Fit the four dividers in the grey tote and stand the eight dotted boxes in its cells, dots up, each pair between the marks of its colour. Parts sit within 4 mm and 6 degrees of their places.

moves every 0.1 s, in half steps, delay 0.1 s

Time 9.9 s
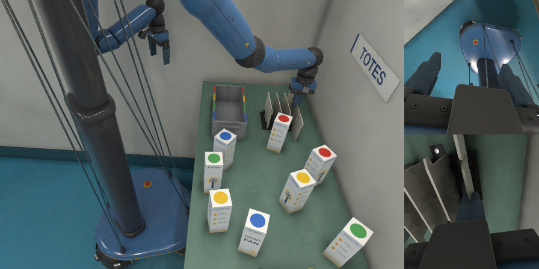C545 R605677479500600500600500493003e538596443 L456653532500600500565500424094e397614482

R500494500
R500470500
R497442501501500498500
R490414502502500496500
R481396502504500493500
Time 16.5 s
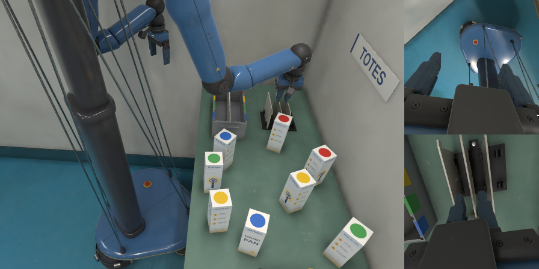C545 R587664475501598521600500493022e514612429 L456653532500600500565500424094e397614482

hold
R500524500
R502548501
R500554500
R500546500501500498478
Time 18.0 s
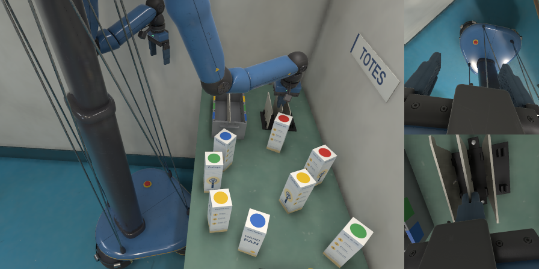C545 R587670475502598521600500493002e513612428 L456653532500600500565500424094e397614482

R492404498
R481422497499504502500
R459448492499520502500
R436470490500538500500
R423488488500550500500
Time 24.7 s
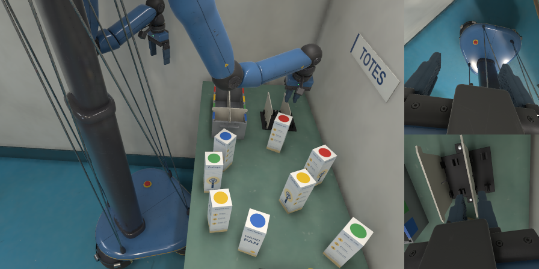C545 R596664474501598521600501493022e522608431 L456653532500600500565500424094e397614482

hold
hold
hold
R500526500
R500550500
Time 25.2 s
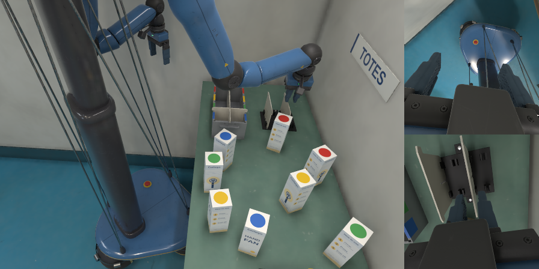C545 R596667474501598521600500492022e521608431 L456653532500600500565500424094e397614482

R498554499
R500544500501498498478
R500526500
R501508498500500500500
hold
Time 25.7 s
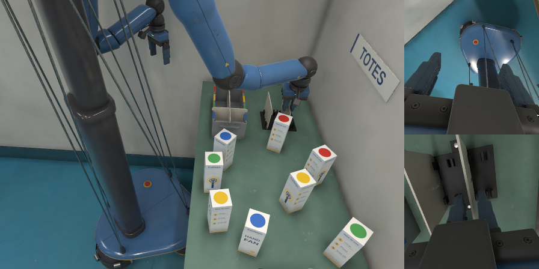C545 R596676474502598521600500493016e522608431 L456653532500600500565500424094e397614482

R498498499
hold
R500494500
R500474500
R497446501
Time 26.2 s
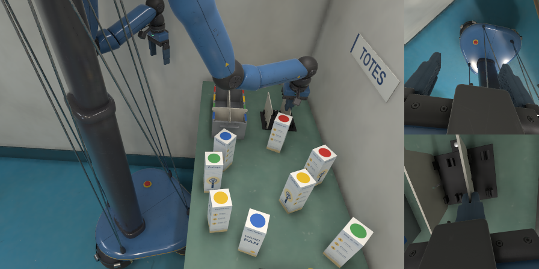C545 R596675474501598521600500493002e522608431 L456653532500600500565500424094e397614482

R489418503
R478400507
R462404512500502500500
R449422516499508502500
R433446522499526502500
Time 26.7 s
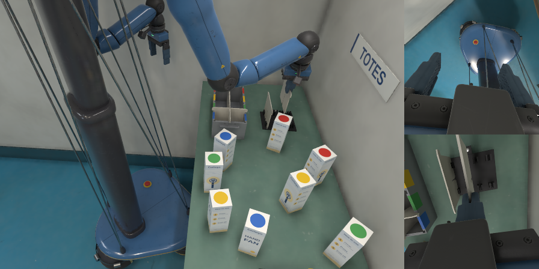C545 R590652476502598521600499491002e518610431 L456653532500600500565500424094e397614482

R422468525500546500500
R419486526500556500500
R422496525502556501500
R426498525502556501500
R433500526501556503500
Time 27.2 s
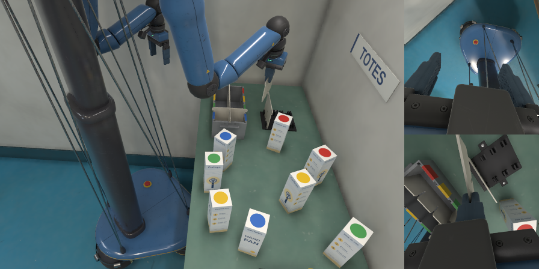C545 R569646483511598518586499448002e503615428 L456653532500600500565500424094e397614482

R435500525499556502500
R435500525500556500500
R436500528502556501500
R435500530502556501500
R434500529500556500500
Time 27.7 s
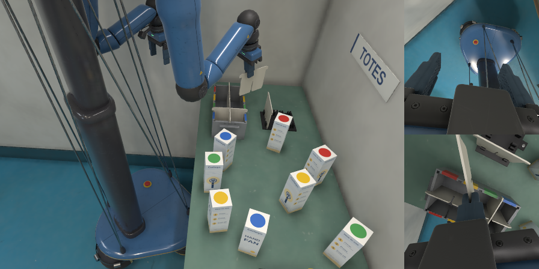C545 R551646491519598510547500412002e494616426 L456653532500600500565500424094e397614482

R434500529500554500500
R434502532502552501500
R437504531502548501500
R451508522501536503500
R468510515499522502500
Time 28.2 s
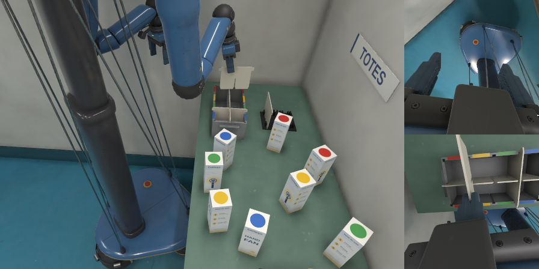C545 R533646499521598500501500400002e492616429 L456653532500600500565500424094e397614482

R486508506500512500500
R497502501
hold
hold
hold
R497502501
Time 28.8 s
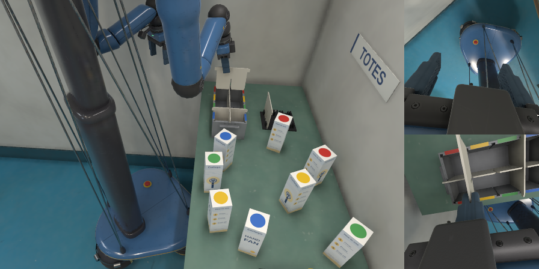C545 R530648500521598498493500400002e491616430 L456653532500600500565500424094e397614482

R497504501500498500500
R498508499
R501512498
R500520500
R500528500
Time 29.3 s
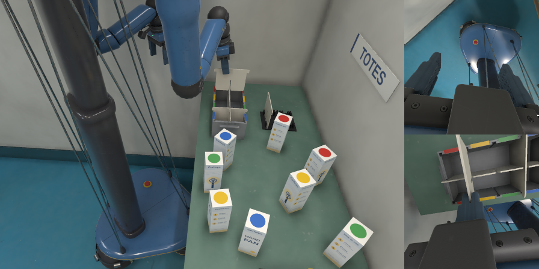C545 R530650500521598499493500400002e491616429 L456653532500600500565500424094e397614482

R500538500
R500548500
R500558500
R500564500
R500564500
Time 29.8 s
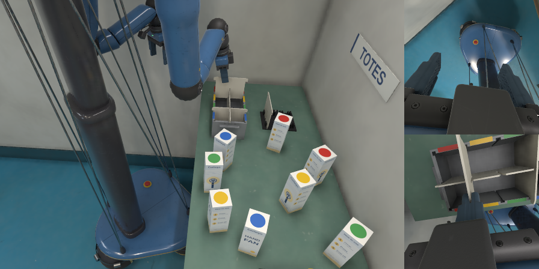C545 R530662500521598498493500400002e490616427 L456653532500600500565500424094e397614482

R500560500
R498546499
R498532499
R500516500
hold
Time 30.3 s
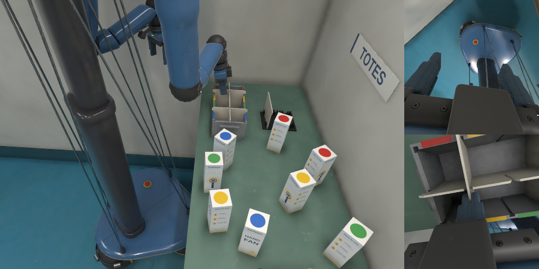C545 R529677500521598499494500400002e490616426 L456653532500600500565500424094e397614482

hold
hold
R500502500500500500520
hold
hold
